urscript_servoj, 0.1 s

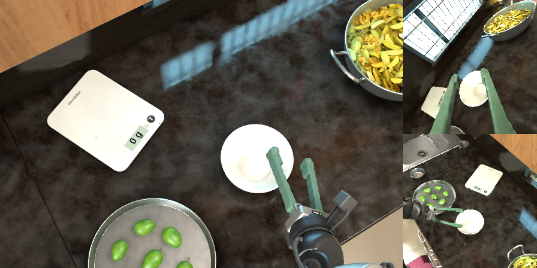R joints 73 17 84 146 -122 51 -15, 509 -92 1085, 77 -40 -50, -61 -69 -39, 55. Torso joints 172. Camera 340 198 1948, 32 -19 -93, -51 -86 0
servoj([1.2743, 0.2920, 1.4678, 2.5405, -2.1362, 0.8814, -0.2656])
rq_move(109)
set_torso([0.172])

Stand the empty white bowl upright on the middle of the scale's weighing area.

servoj([1.3180, 0.4152, 1.5669, 2.5373, -2.0984, 0.9789, -0.3693])
rq_move(128)
set_torso([0.171])
